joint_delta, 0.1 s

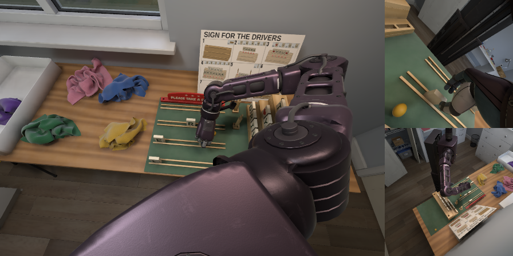R joints 46 70 -82 119 -84 65 74, 273 -200 87, 15 8 -98, -79 60 -7, 25, tips 12 20 104, 19 58 105, 5 59 105, -8 34 55, -18 33 50. Torso joints 735. Base. Head -32 64. Camera 103 -36 655, 37 -23 -90, -53 -85 0

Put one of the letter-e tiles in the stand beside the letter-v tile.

R497498499494499497495501t500499500i500500500m500499499l500500499
